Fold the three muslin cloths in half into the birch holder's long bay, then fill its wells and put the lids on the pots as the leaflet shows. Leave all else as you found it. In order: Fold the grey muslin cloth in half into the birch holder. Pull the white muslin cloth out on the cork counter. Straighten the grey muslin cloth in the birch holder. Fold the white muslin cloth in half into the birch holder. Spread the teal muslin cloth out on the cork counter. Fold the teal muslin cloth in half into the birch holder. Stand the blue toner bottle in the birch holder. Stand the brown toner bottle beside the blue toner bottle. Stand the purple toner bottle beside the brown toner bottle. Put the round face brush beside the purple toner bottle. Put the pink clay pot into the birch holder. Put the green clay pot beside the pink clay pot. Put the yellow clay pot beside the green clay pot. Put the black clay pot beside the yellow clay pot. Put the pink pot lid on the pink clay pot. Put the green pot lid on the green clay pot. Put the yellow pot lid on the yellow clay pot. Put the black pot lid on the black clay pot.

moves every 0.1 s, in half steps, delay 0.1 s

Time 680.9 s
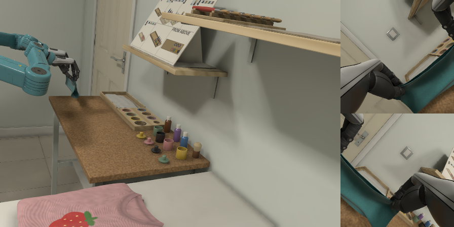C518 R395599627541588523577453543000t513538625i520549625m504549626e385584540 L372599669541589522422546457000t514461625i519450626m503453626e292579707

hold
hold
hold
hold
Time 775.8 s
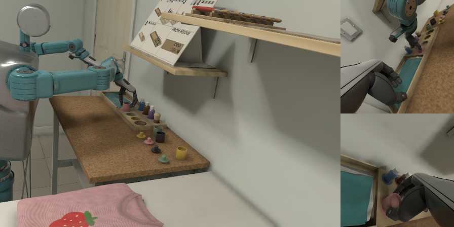C518 R462627642500600500599500489035t515521624i521570626m504570625e437580571 L412612682517598500402517502023t515472624i521435625m504434625e311586695

R500500500
hold
hold
hold
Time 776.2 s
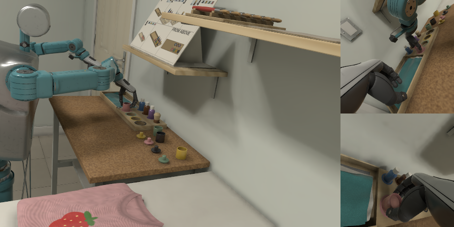C518 R462628642500600500599500489035t515521624i521571626m504571625e438581571 L412612682517598500402517502023t515472624i521435625m504434625e311586695

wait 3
R498500500
R498502500
R500506500
R500508500
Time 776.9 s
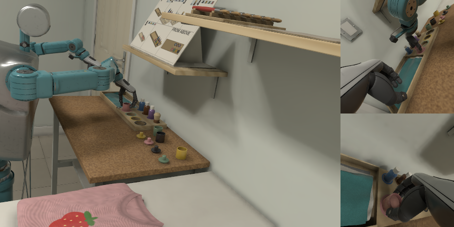C518 R462628642500600500599500489035t515521624i521571626m504571625e437581571 L412612682517598500402517502023t515472624i521435625m504434625e311586695

R500508500
R500508500
R500510500
R500510500
